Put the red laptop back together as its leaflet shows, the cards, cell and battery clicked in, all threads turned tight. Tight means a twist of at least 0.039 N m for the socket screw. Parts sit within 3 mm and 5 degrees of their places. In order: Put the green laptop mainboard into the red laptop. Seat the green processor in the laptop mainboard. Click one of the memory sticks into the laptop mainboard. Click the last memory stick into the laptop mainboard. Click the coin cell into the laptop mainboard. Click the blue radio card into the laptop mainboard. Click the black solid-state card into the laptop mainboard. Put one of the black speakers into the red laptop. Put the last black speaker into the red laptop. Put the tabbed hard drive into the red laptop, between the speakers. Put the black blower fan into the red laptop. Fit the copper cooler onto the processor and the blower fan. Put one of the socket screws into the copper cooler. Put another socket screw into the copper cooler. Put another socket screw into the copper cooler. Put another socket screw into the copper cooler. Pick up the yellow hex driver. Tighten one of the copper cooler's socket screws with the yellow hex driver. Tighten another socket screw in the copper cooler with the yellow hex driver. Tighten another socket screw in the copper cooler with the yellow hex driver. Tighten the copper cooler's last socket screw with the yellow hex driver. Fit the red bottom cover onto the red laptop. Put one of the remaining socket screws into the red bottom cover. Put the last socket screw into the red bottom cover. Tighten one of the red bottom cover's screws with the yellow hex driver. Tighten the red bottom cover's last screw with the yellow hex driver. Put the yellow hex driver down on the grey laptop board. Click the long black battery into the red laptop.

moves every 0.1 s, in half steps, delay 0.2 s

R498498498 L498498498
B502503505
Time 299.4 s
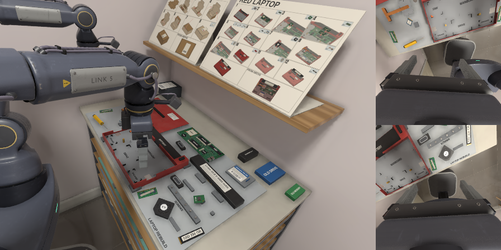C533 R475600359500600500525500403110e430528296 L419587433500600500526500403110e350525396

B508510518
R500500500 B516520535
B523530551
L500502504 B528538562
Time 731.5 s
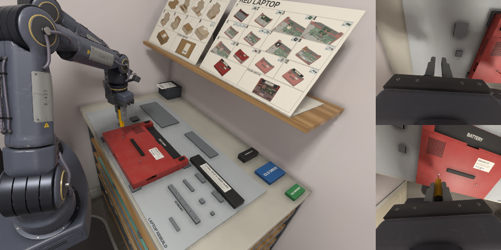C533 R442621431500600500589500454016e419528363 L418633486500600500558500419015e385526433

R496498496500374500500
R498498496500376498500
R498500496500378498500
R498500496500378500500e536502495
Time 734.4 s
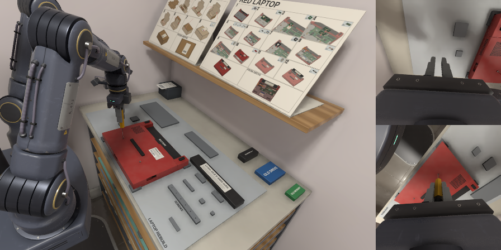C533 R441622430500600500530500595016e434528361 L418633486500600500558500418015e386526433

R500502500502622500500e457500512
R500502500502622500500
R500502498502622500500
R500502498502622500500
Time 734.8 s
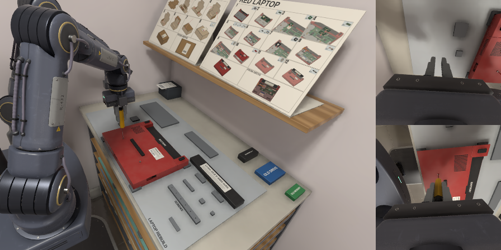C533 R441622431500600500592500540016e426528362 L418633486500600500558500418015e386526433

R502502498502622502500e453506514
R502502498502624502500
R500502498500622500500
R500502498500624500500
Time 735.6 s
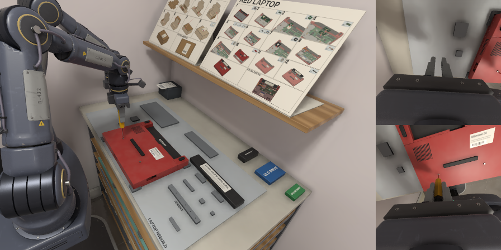C533 R442622430500600500525500403016e408531367 L418633486500600500558500418015e386526433

R498502496500624500500
R498502496500622500500e446528523
R498502496502622500500
R496502496500622498500
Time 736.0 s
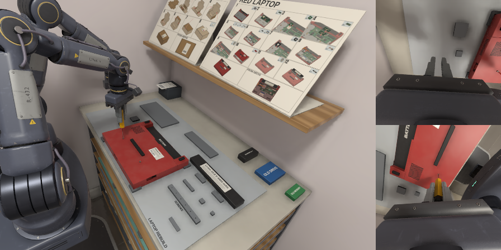C533 R442622430500600500443500418016e398536371 L418633486500600500558500418015e386526433

R496502496500624500500
R498502498500624500500
R498502498500616500500e460542525
R498500498500574500500
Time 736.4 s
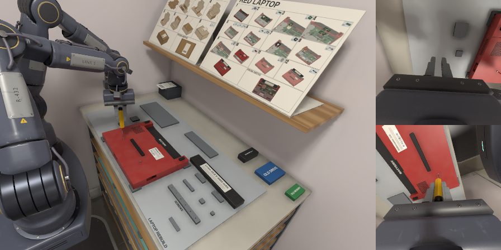C533 R441622430500600500400500490016e389542375 L418633486500600500558500419015e386526433

R498500498500526500500
R498496498500484500500
R500492498500452500500
R500492498500418500500
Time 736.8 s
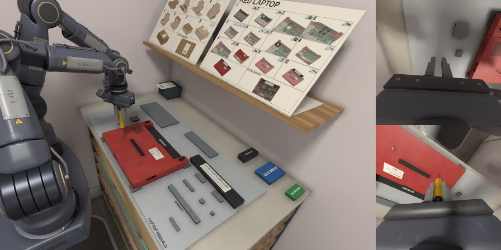C533 R441622430500600500405500531016e386545377 L418633486500600500558500418015e386526433

R502494498500392500500
R502496498502380500500e540466479
R502496498502374500500
R502498498500376500500
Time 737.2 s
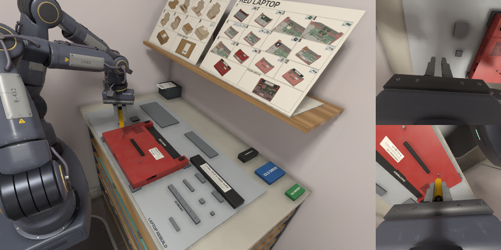C533 R441621430500600500405500469016e393538373 L418633486500600500558500418015e386526433

R500498500500376500500
R500498500500374500500e547478482
R500498498500374500500
R500498498500374500500
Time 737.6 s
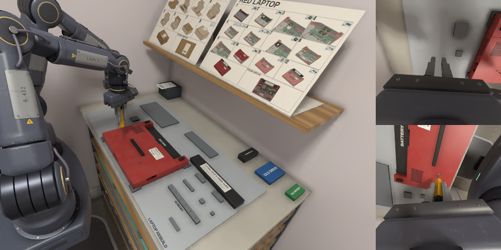C533 R442621430500600500464500407016e403533368 L418633486500600500558500418015e385527433

R498498500500378500500
R498498500500376500500
R498498500500378500500e541490489
R498498498500378500500
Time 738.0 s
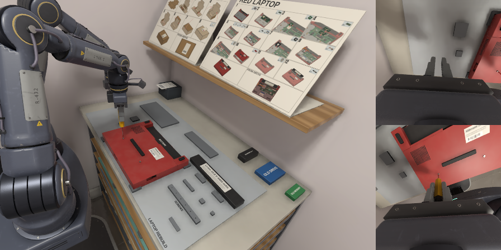C533 R442621430500600500552500414016e414529365 L418633486500600500558500418015e385527433

R496498498500376500500
R498498498500374500500
R498498498500376500500e539496491
R498500496500376500500
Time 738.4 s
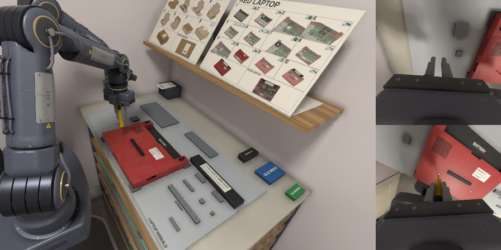C533 R441621431500600500599500486016e423528363 L418633486500600500558500418015e385527433

R498500496500378500500
R500498496502378500500
R498498496502376500500
R498498494500376500500e532504493
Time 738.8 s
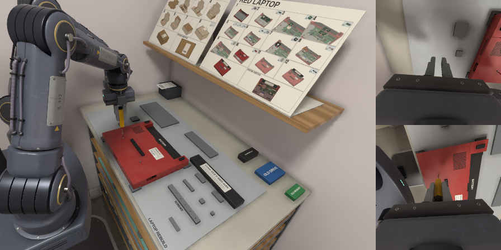C533 R441621431500600500573500569016e432527361 L418633486500600500558500419015e385526433

R498498494500376498500
R500498496500376498500
R500500496500378500500
R502500496500378500500
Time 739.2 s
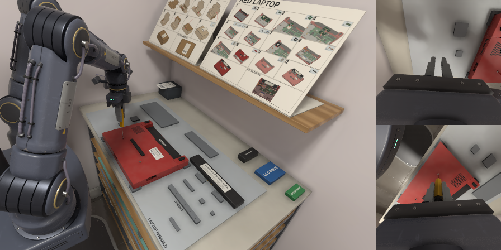C533 R441621430500600500492500600016e439528359 L418633486500600500558500418015e385527433

R502498496500378500500
R500498496500378500500e532510497
R500502498500382500500
R500506498500424500500
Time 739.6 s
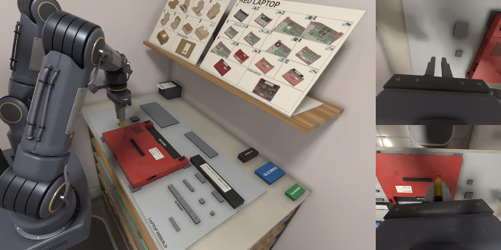C533 R441621430500600500418500557016e447530358 L418633486500600500558500418015e385527433

R500508498500470500500
hold
R498502498
hold
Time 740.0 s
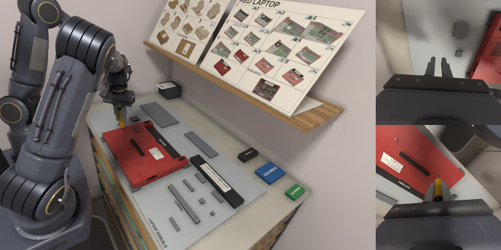C533 R441622430500600500401500515016e450531359 L418633486500600500558500418015e385527433

hold
R498502498502548502500
R498502498502594502500
R496502498500616502500e462488507
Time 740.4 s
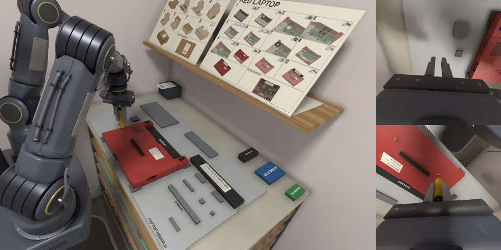C533 R441622430500600500404500527016e449531359 L418633486500600500558500418015e385527433

R496502500500620500500
R496502500500624500500
R498502500500622500500
R498502500502620502500
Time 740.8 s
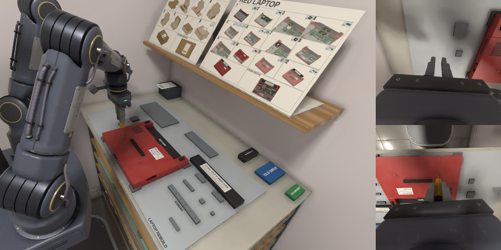C533 R441622430500600500455500589016e441529360 L418633486500600500558500419015e386526433

R498502500502622502500
R498502500502622500500e457496510
R498502500500622502500
R500502500500620502500
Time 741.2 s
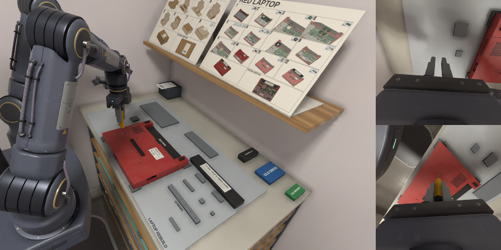C533 R441622430500600500537500593016e434528361 L418633486500600500558500418015e386526433

R500502500502622502500
R500502500502622500500e455502512
R500502500500618500500
R500502500500620500500
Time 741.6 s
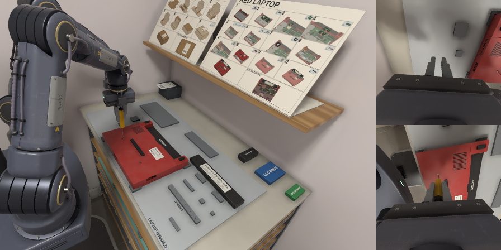C533 R441622430500600500594500533016e426528362 L418633486500600500558500418015e386526433

R500502498502620500500
R500502496502620500500e453506512
R500502496502622500500
R500502496502620500500
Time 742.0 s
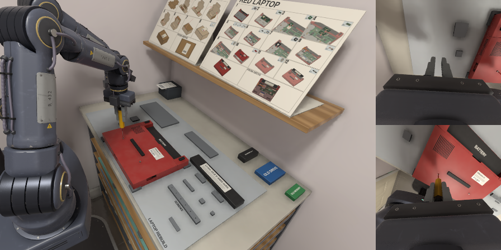C533 R442622431500600500587500451016e417528365 L418633486500600500558500418015e385526433

R500502496502620500500
R500502496500620500500e451518518
R500502496500620500500
R498502496500618500500
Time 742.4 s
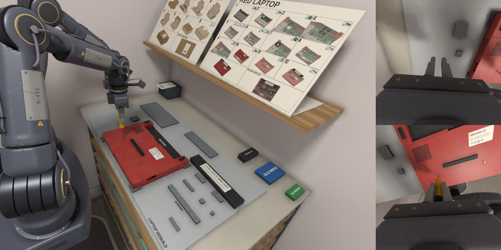C533 R442622430500600500521500402016e408531367 L418633486500600500558500418015e386527433

R498502496502620500500e450524520
R498502496500622500500
R498502496500612500500
R498502496500574500500
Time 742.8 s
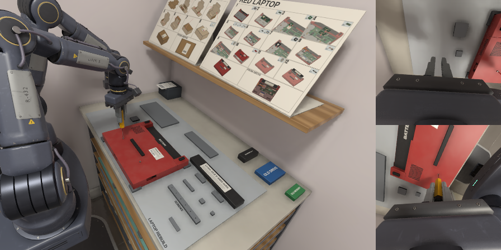C533 R442622430500600500441500419016e398535371 L418633486500600500558500418015e385526433

R498502498500530500500
hold
hold
hold
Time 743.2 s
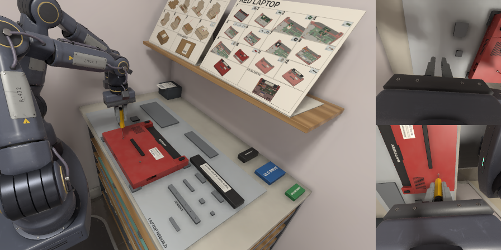C533 R442622430500600500418500442016e395538372 L418633486500600500558500418015e386527433

hold
hold
R500502498502488500500
R500498498502476500500
R500492498502480500500
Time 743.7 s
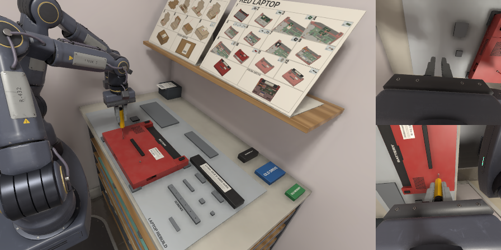C533 R442622430500600500420500440016e395537372 L418633486500600500558500418015e386527433

R500484498
hold
R498492496
hold
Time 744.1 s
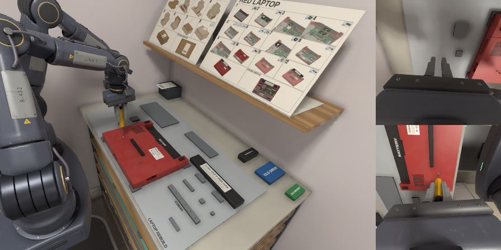C533 R442620430500600501426500433016e396536371 L418633486500600500558500418015e385527433

hold
hold
hold
R502500496
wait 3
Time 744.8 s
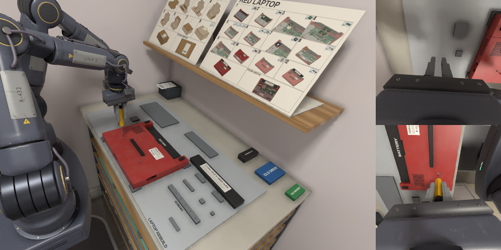C533 R442620430500600501426500433016e396536370 L418633486500600500558500418015e385527433

R503490492498482500500
R507484487498458500500e513488487
R512486479500428500500
R516496471500404500500
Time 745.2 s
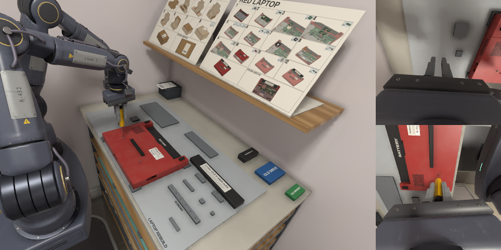C533 R442619429500600500431500427016e398535369 L418633486500600500558500418015e385527433

R519498468500392500500
R519498468500390500500
R519498468500386500500e553474463
R519498468500386500500e551478464
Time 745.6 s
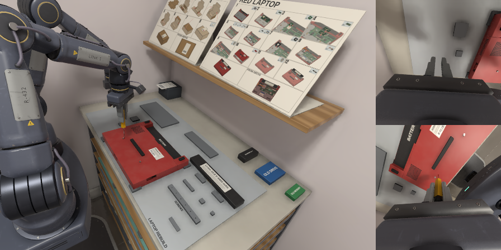C533 R446618424500600500492500400016e408528362 L418633486500600500558500418015e385527433

R519498468500388500500e551482466
R519498468500388500500e551484464
R519500468500388500500
R519498468500388498500
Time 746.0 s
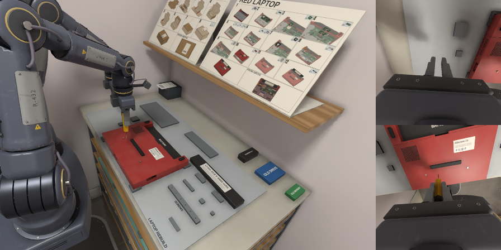C533 R450618418500600500567500426016e419524354 L418633486500600500558500419015e385526433

R517498468500388498500
R518498470500386500500
R519500468500386500500e540498469
R519498468500390500500e534498469
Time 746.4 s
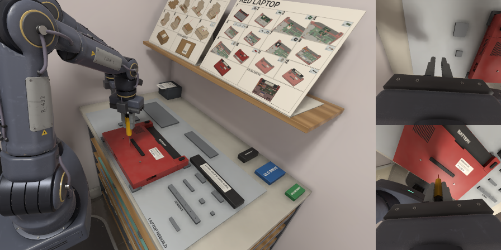C533 R454618412500600500600500498016e430522346 L418633486500600500558500418015e386526433

R517498468500390500500e532500469
R518498470500388498500
R519500468500386498500
R519498468500386500500
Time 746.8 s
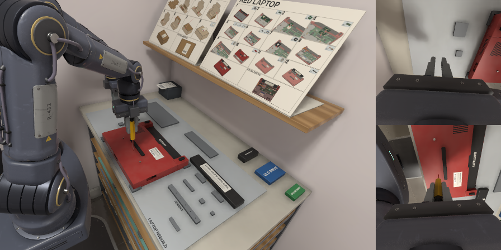C533 R458618406500600500571500570016e436522339 L418633486500600500558500418015e385527433

R519498468498388500500
R518498470500390500500
R516500473500400500500
R514500477500412498500e508502481
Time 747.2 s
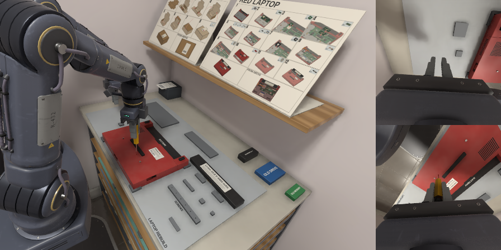C533 R463618399500600500498500600016e442523333 L418633486500600500558500418015e385526433

R509504483500436498500e503500490
R505506490500462500500
R501506494500484500500
hold
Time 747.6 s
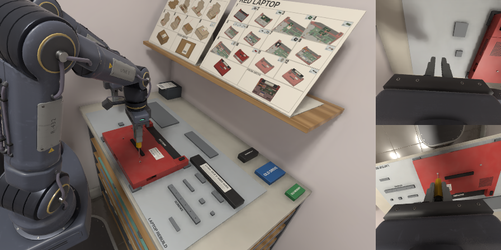C533 R465619395500600500445500584016e444523330 L418633486500600500558500418015e385526433

hold
R498498498500500500500
hold
hold
R500498500
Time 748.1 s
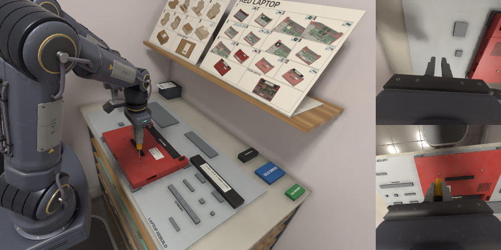C533 R466620395500600500442500581016e444523330 L418633486500600500558500418015e385526433

hold
hold
R500504498
R500510498
R500512498
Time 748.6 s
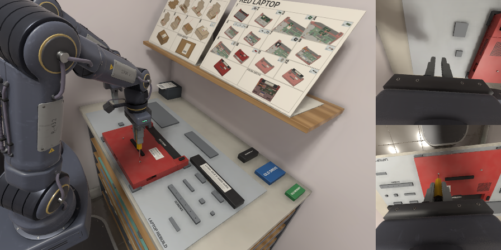C533 R466620395500600500442500581016e444523330 L418633486500600500558500418015e385526433

R498512500
hold
hold
hold
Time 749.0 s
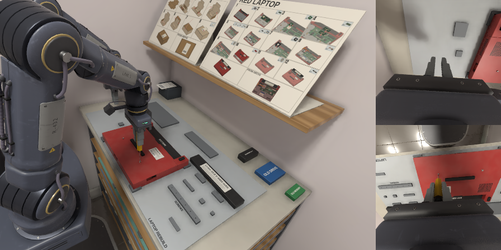C533 R466622395500600500442500582016e444523331 L418633486500600500558500418015e385526433

R498502498500548500500
R498502498500596500500
R498502498502620500500
R500502500500620500500e481496514
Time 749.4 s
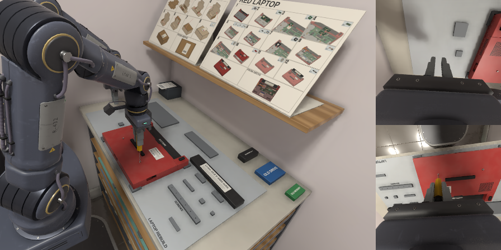C533 R466622395500600500461500592016e443523332 L418633486500600500558500418015e386526433

R500502500500620500500
R500502500500624500500
R500502500500624500500e477496518
R500502500500620500500
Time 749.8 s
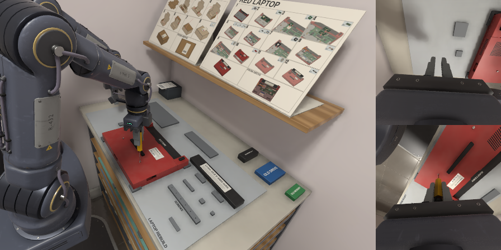C533 R466622396500600500544500590016e440522334 L418633486500600500558500418015e385527433

R500502498500620500500
R500502498502622500500
R502502498500624500500e472498522
R502502498500624500500
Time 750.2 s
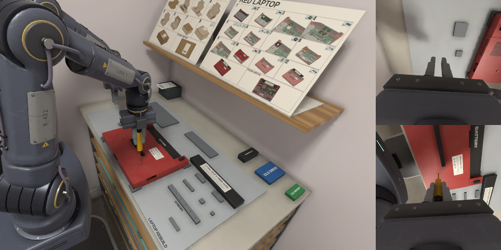C533 R466622396500600500597500526016e435522337 L418633486500600500558500418015e385527433

R500502498500624500500
R500502496500624500500e464500527
R500502496500622500500
R500502496500620500500
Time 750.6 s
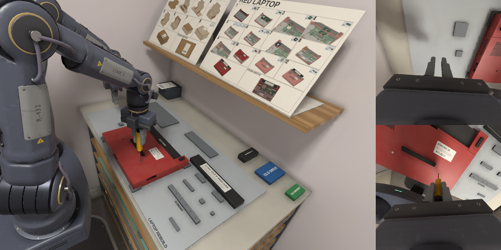C533 R466622396500600500587500451016e431521340 L418633486500600500558500418015e385527433

R500502496500622500500
R500504496500624500500e451508540
R498504496500622500500
R498502496500620498500
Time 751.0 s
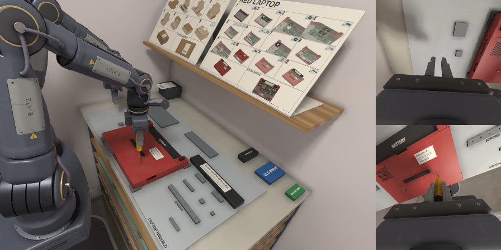C533 R467622396499600500508500400016e420522347 L418633486500600500558500418015e386526433

R498502496500624500500
R498504496500624500500e445526557
R498502496498622500500
R496502496498622498500
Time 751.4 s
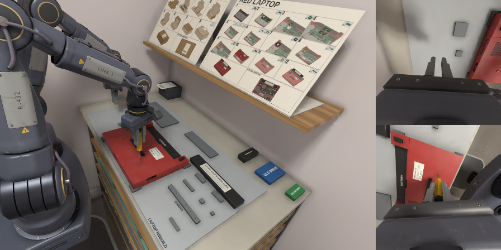C533 R467622395499600501430500429016e410525356 L418633486500600500558500418015e386526433

R496502496498622498500
R496502496500622500500
R498502496500622500500
R498502498498614500500
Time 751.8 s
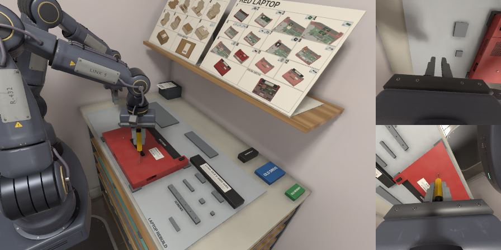C533 R466622395500600500400500508016e399533367 L418633486500600500558500418015e386526433

R498502498498576500500
R498500498498526500500
R498496496500482500500
R500494496500452500500
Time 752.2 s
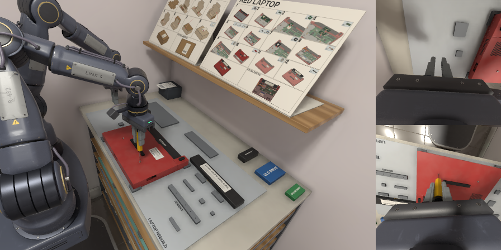C533 R466622395500600500425500566016e394539374 L418633486500600500558500418015e386526433

R500494496500418500500e523468464
R502494496500392500500
R502496496500378500500
R502498498500376500500
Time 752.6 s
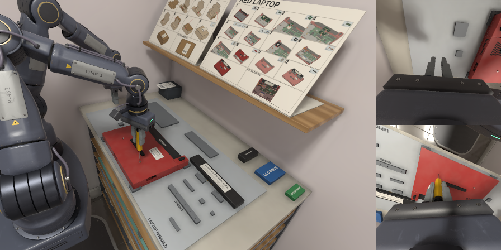C533 R466621395500600500404500529016e399533367 L418633486500600500558500418015e385526433

R502498500500376500500
R500498500500378500500
R500498500500376500500
R500498500500374500500e550480454
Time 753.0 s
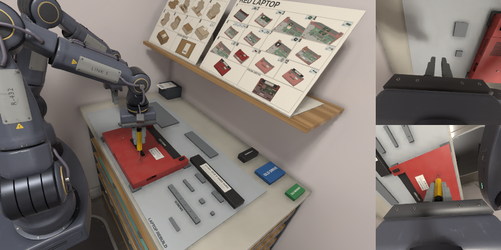C533 R466621395500600500417500444016e410525356 L418633486500600500558500418015e385526433

R500498500500378500500
R500498500500378500500
R500498500500376500500
R498498500500376500500e544496470
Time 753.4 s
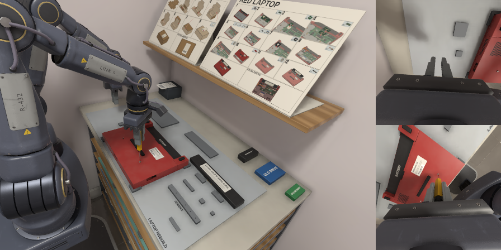C533 R467621396500600500491500400016e420522346 L418633486500600500558500418015e385526433

R498498500500376500500
R498498500500376500500
R498500498500376500500
R496500498500378500500e527502484
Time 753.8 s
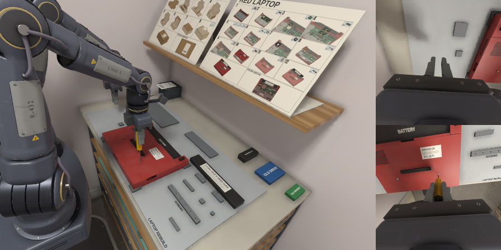C533 R466621396500600500573500432016e430521340 L418633486500600500558500418015e385526433

R496498498500376500500
R496498498500376500500
R498498498500378500500
R498500496500374500500
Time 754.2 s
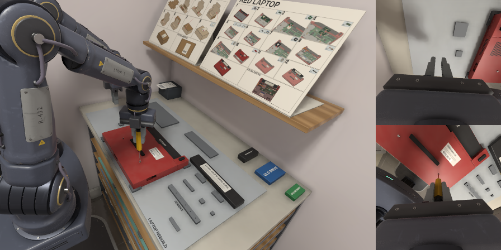C533 R466621396500600500599500513016e435521336 L418633486500600500558500418015e385527433

R498500496500374498500e517502489
R498498496500376498500
R498498496500374500500
R498498496500376500500
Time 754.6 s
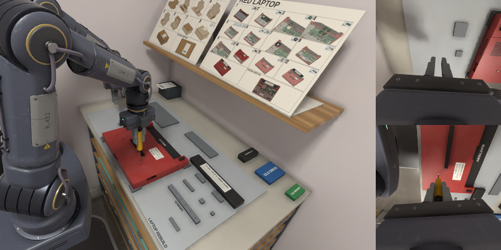C533 R466621396500600500552500585016e440522333 L418633486500600500558500418015e385526433

R498500496500376500500
R500500496500376500500
R500500496500374500500e512504495
R500500498500382500500
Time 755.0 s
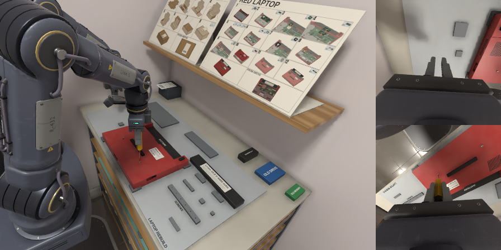C533 R466621395500600500466500594016e444523331 L418633486500600500558500418015e385526433

R498504498500424500500
R500508498
R500506498500496500500
R500504498500500500500
